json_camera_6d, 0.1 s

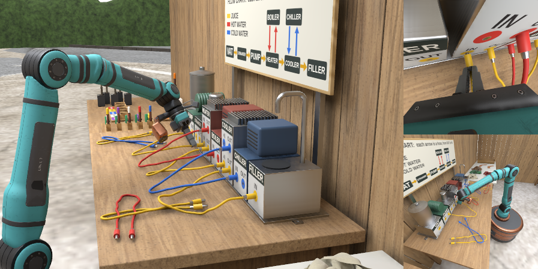R -35 35 1823, 47 88 -10, 19 -22 -96, 8. Base. Camera 536, -1 -97 -24
{"arm": {"position": [-0.035, 0.035, 1.823], "rotation": [0.861, -0.431, 0.270, 0.191, -0.217, -0.957], "gripper": 0.008}, "base": [0.000, 0.000, 0.000]}

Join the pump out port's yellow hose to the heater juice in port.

{"arm": {"position": [-0.021, 0.036, 1.826], "rotation": [0.842, -0.464, 0.274, 0.194, -0.214, -0.957], "gripper": 0.000}, "base": [0.000, 0.000, 0.000]}
